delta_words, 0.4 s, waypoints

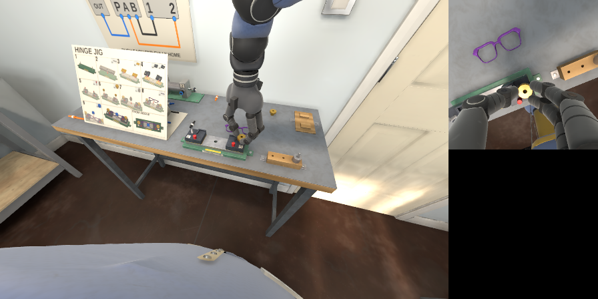R 56 345 375, 2 100 1, 73 -1 -68, 18, tips 0 -20 176, 15 21 177, -15 20 178. Base. Camera 426, 0 75 66, 100 0 0

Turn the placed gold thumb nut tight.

R right 2 away 1 cw 46 close 15t500510497i500493498m500493498 B500500500
